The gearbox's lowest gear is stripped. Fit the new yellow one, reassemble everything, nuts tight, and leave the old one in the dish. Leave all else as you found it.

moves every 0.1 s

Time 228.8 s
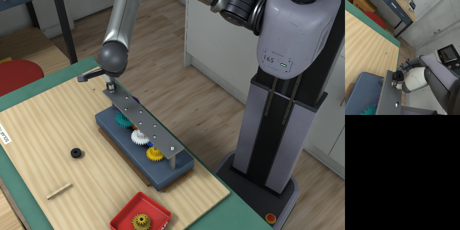C547 R456679444500600500474500596026t514519605i520557605m505558605r492536547e485608487

R502499501500466500500t499497500i500503500m500504500
R501499500500449500500t499497500i500504500m500504500
R501499501500437500500e505517551
R501499501500435500500
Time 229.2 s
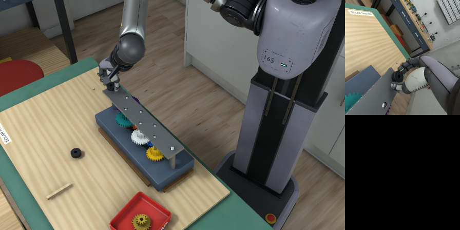C547 R456679445500600500423500564033t513516605i520561605m505562605r492536547e487608497

R502499500500447500500i500501500m500501500r500499503e506541555
R502499499500461500500i500501500m500501500r500499504
R502500497500471500500i500501500r500498505e505550532
R502500496500475500500i500501500m500501500r500499505
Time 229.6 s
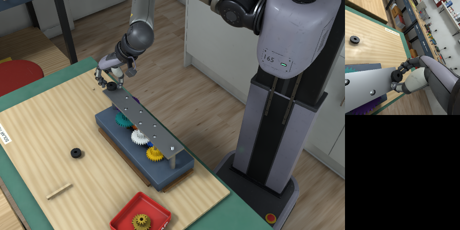C547 R457679444500600500402501520034t513516604i520562605m505563605r492534552e489623514

R502500497500477500500e509584520
R501501499500473500500r500500503e515576515
R501501501501461500500i500501500e524558521
R500500502501447501500e530543525
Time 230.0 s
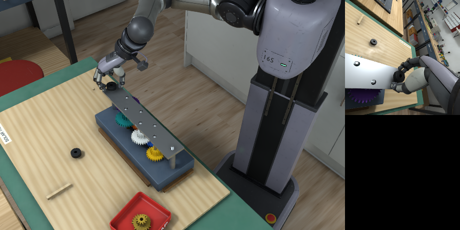C547 R457679443501600500402501481035t513515604i520563605m505563605r492534555e493649520

R500499503501438501500
R499499503500434501500
R499499501500432501500e512514506
R500499499499432501500
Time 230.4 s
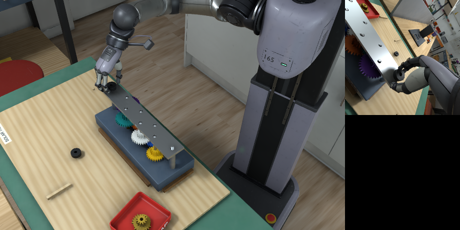C547 R457679445501600501445502416035t513515604i520563605m505563605r492534555e502658526

R500499498499431501500e488482495
R500498499499431500500
R500498499499431500500e472450483
R501498499499431500500
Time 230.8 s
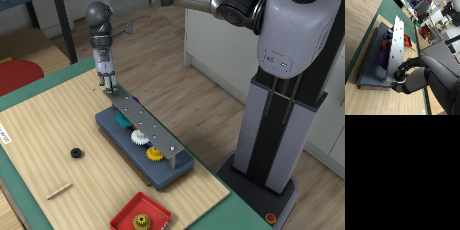C547 R457679445500600501526501403035t513515605i520563605m505563605r492534555e496648523

R501498498499432500500e469425461
R500498499499432500500
R501498498499432500500
R501498497499431499500
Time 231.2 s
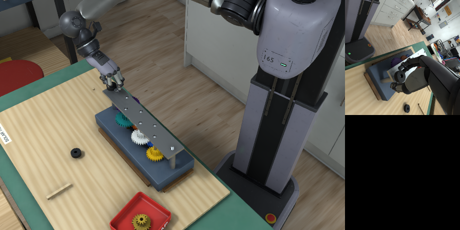C547 R456679445499600501588501453035t513515605i520563605m505563605r492534555e486624507

R502499497500431499500
R502499497500437499500
R502499498500457499500
hold
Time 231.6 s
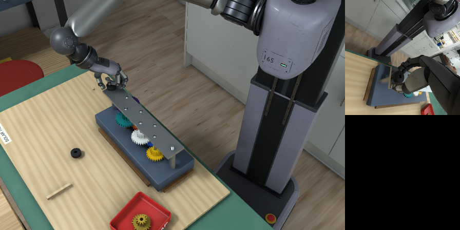C547 R456679444500600500599500515035t513515605i520563605m505563605r492534555e483616488

hold
hold
hold
R501499499500501501500t500505500i500496500m500495500
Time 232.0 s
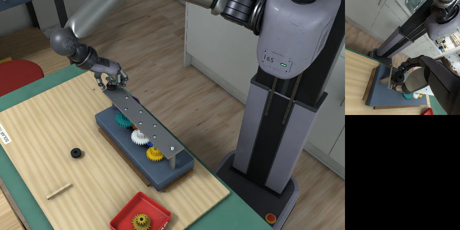C547 R456679444500600500598500521035t513516605i520563605m505563605r492534555e482616487

R501499499500502501500
Rt500505500i500496500m500495500
Rt500504500i500496500m500495500
Rt500499500i500496500m500495500
R502499500500501500500i500496500m500501500
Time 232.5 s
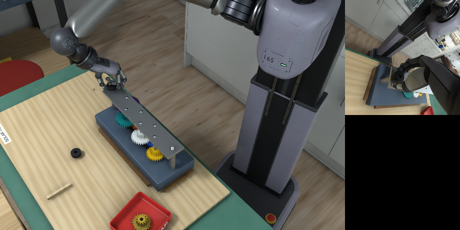C547 R456679444500600500598500519026t513519605i520558605m505557606r492534555e482616488

R501499500500506500500t500504499i499500500m500499499
R501499500500514500500t500510498i499499499m500497498r500500499
R501499500500533500500t501512497i499498499m500495498r500500497e502509525
R501499500500551500500t501510498i499496499
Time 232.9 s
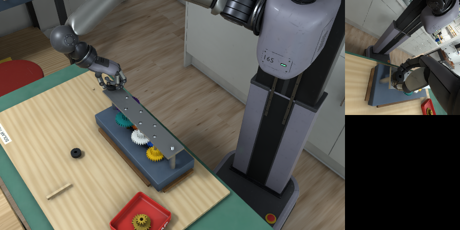C547 R456679444500600501600500502024t512521604i520558605m506558605r492534554e483617491

R501499501500563500500
R501499502500567501500r500500498
R502499501499568500500t502509498i500495499m499493498r500500498
R502500499499568500500t503510498i499494499m499491498r500500498e527572559
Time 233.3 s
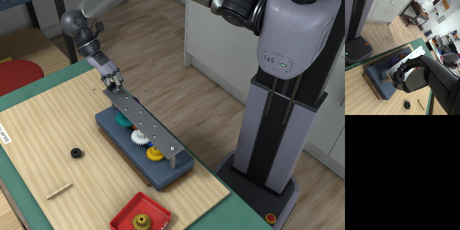C547 R456679445499600502572502431024t511523604i520558605m505559605r492534551e487627512

R502500499498568500500i499493498m500490497r500500498
R501499500499570501500t504512497m500492498r500500498
R501499500500570501500i499495499m500493498r500500498
R500499501500570501500r500501498
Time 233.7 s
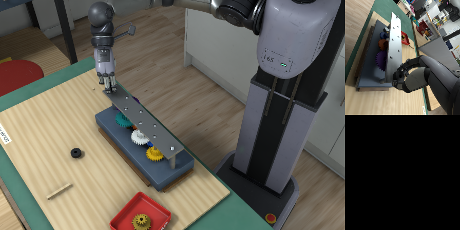C547 R457679444500600501508501400023t512521604i520557605m505557605r492534549e498650525

R500499501499569501500e517517512
R501499501499569501500
R501499500500569501500
R501500500500569501500t500511497i499493498m500492497r500501499
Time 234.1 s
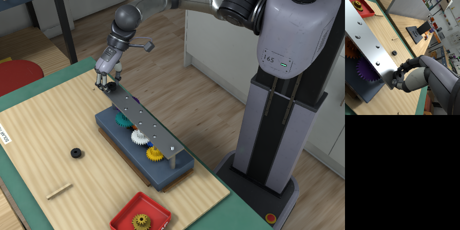C547 R457679444501600500424501434023t514522604i520558605m505558605r492535548e501652527

R501499500500569501500
R501499500500569502500
R501499500501569502500
R501499501502569502500
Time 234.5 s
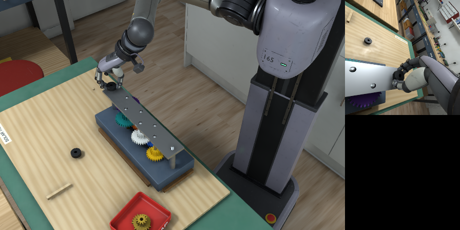C547 R457679444502600499400502501023t513522604i520558605m505557605r492536547e490635517

R501499501502569501500
R501499501501569501500e486454439
R501499500501569501500e494458442
R502499500500565501500e500462446
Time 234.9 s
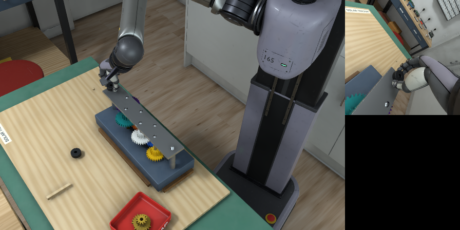C547 R456680444501600500442500582023t514521604i520557605m505556605r492536547e484616496

R502498500500545501500
R502498500500523501500t499513497i500495499m500495498
hold
Rt499508498i500497499m500496499
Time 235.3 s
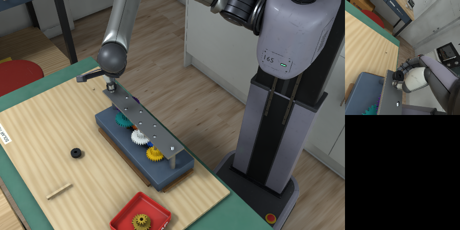C547 R456679444500600500479500598023t513521604i520557605m505557605r492536547e484610487

Rt499509498
Rt500507499i499497500m500496499
R502499500500498500500t500503500i500499500m500498500e502495499
R502499500500496500500t500499500i500501500m500501500e503493499
R502499500500492500500t500498500i500502500m500502500e504490500
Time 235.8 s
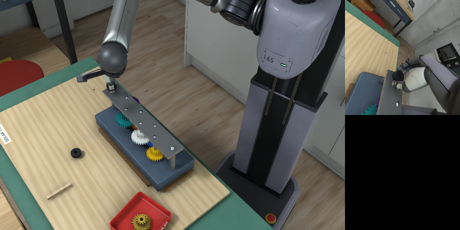C547 R456679444500600500477500597025t513520605i521558605m505558606r492536547e485609486

R501499500500485500500t500497500i500503500m500503500
R501498501500467500500t500496500i500504500m500504500
R501499501500449500500i500503500r500499502e505503535
R501499501500437500500m500503500r500499504e505517552
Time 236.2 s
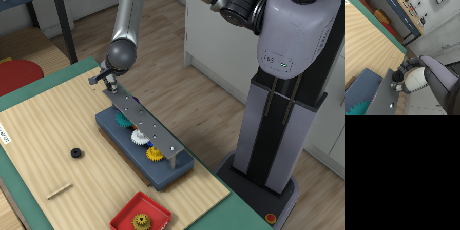C547 R456679444500600500445500584033t513516605i521562605m505562605r492535547e486607492

R501499501500436500500i499501500r500499505
R502499500500448500500r500499505e507536553
R502500499500462500500r500499505
R502500497500472501500e505545532
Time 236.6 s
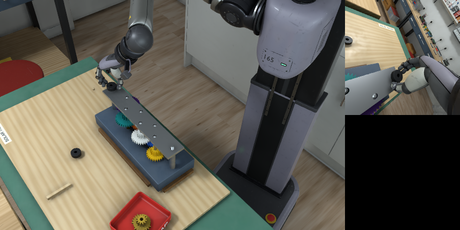C547 R457679445500600500407501537035t513515605i520563605m505563605r492534553e489617510

R502500497501476500500
R502500498500477500500e508584521
R501500499500475500500
R500501501500464500500e523565520
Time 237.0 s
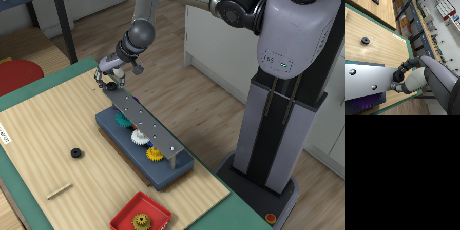C547 R457679443501600499400501502035t513515605i520563605m505563605r492534555e491642518

R500500502501450500500e529547523
R500500502501440501500
R500499503500435501500
R500499501500433501500
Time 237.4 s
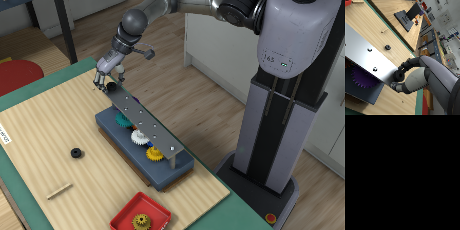C547 R457679444501600501414501449035t513515605i520563605m505563605r492534555e501657525

R500499500500431501500
R500499499499431501500
R500499499499431500500
R500498498499431500500e473454484
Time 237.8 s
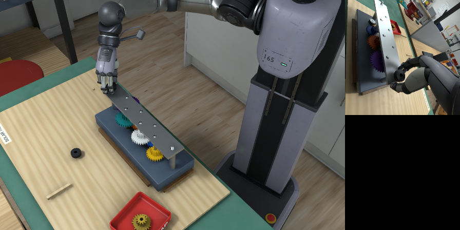C547 R457680445500600501480501402035t513515605i520563605m505563605r492534555e499653525

R500498498499431500500
R500498498499431500500
R500498499499432500500
R500497499499432500500
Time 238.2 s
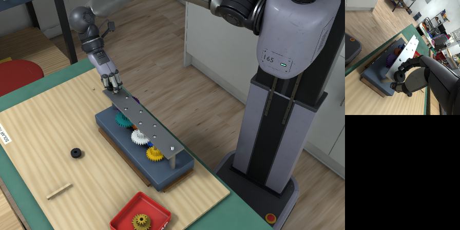C547 R456680445500600501567501426035t513515605i520563605m505563605r492534555e488630514

R501498498499432499500
R502499497500431499500
R503499497500434499500
R502499498500452499500
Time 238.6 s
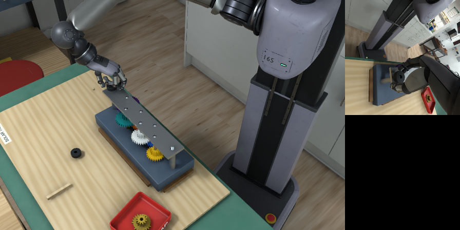C547 R456679445499600501599501489035t513515605i520563605m505563605r492534555e483617492

R502499499
R501499500500492500500
hold
hold
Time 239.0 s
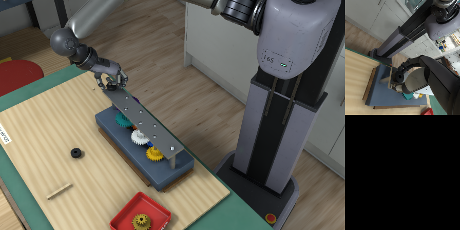C547 R456679444500600500598500521035t513515605i520563605m505563605r492534555e482616487

R502499500500501500500t500504500i500497500m500496500
R502499500500502500500t500505500i500496500m500494500
Rt499505500i500496500
Rt499505500i500496500m500494500
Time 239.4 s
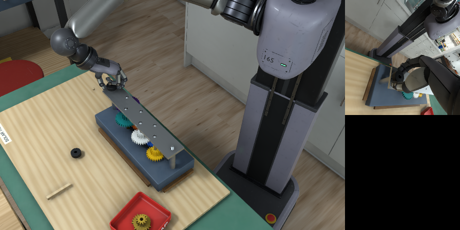C547 R457679444500600500598500519028t513519605i520559605m505558606r492534555e482616488

Rt500499500i500496500m500494500
R501499499500502501500i500496500m500499499
R501499500500506501500t500503499i500501500m500498499
R501499500500514500500t500509498i500499499m500496498
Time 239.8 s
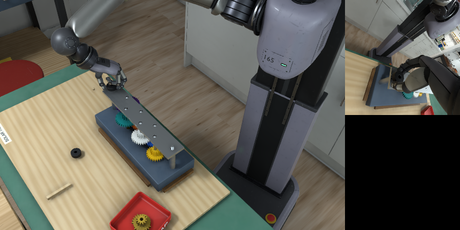C547 R457679444500600500599500517026t513518605i520557605m505557606r492534555e483616488

R501499500500533500500t501512498i499496499m500494498r500500497e502508525
R501499500500551500500t501508498i499496499
R501499501499563501500t502509498m499493498
R501499502499567501500t502510498i499495499r500500498
